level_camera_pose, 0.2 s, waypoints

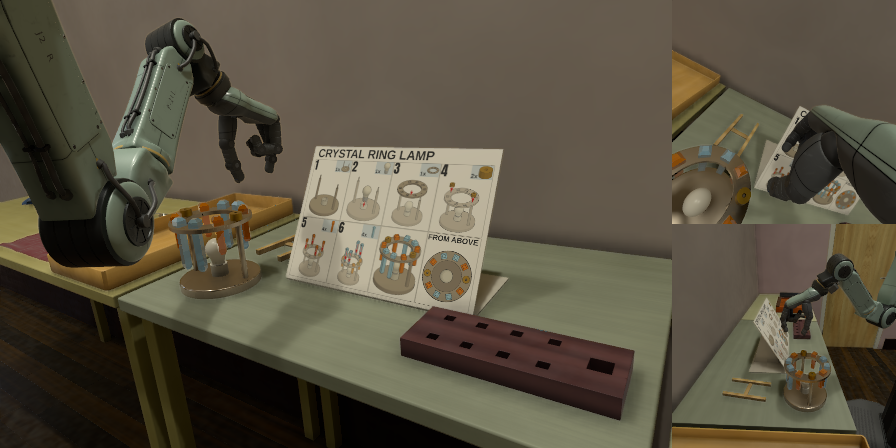R -173 161 931, -1 100 8, 74 -4 67, 31, tips 19 22 149, 20 90 150, 8 52 90, -13 48 80. Base. Camera 397, -3 29 96, 100 9 0
R457540483499600508574496567031t500500500i500500500m500500500r500500500 B500500500

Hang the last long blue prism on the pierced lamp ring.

R463538476499600508574496567030
